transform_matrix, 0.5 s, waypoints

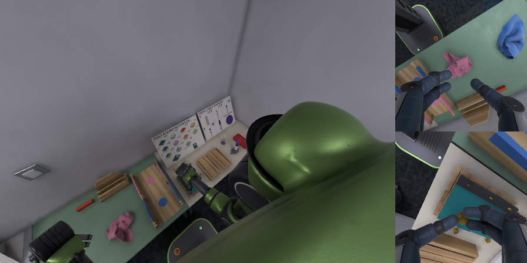R 351 -222 854, 9 0 -100, 81 57 8, 8, tips 0 -13 129, 12 11 130, -12 14 131. L 402 341 1084, 0 0 -100, 57 82 0, 32, tips 0 25 145, 12 -24 147, -12 -24 147. Base. Head -39 50. Camera 93 -48 1814, 50 -40 -77, -62 -78 0
right matrix: -0.572 0.815 0.093 0.351 0.819 0.574 0.005 -0.222 -0.050 0.079 -0.996 0.854; gripper: 0.008; thumb: 0.000 -0.013 0.129; index: 0.012 0.011 0.130; middle: -0.012 0.014 0.131
left matrix: -0.820 0.573 0.002 0.402 0.573 0.820 0.001 0.341 -0.001 0.002 -1.000 1.084; gripper: 0.032; thumb: 0.000 0.025 0.145; index: 0.012 -0.024 0.147; middle: -0.012 -0.024 0.147
base: 0.000 0.000 0.000
head: -0.675 0.873

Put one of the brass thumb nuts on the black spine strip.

right matrix: -0.952 -0.306 -0.003 0.348 -0.306 0.952 -0.001 -0.188 0.003 0.000 -1.000 0.861; gripper: 0.000; thumb: 0.000 -0.010 0.128; index: 0.012 0.010 0.129; middle: -0.012 0.009 0.129
left matrix: -0.820 0.573 0.002 0.402 0.573 0.820 0.001 0.341 -0.001 0.002 -1.000 1.085
